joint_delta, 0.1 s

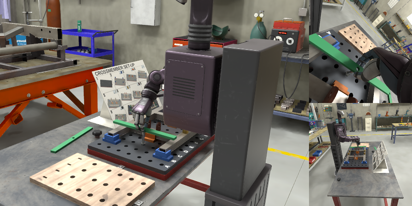R joints 66 73 -87 123 103 -50 -52, 343 -171 96, 0 1 -100, -1 100 1, 19, tips 11 23 104, 20 54 105, 5 55 105, -9 36 47, -18 35 43. Torso joints 695. Base. Camera -337 836 588, 51 -81 -31, -84 -54 3

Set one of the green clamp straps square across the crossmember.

R493497497497494506498485t502522492i498488496m500490496r500500500l500500500 B500500500
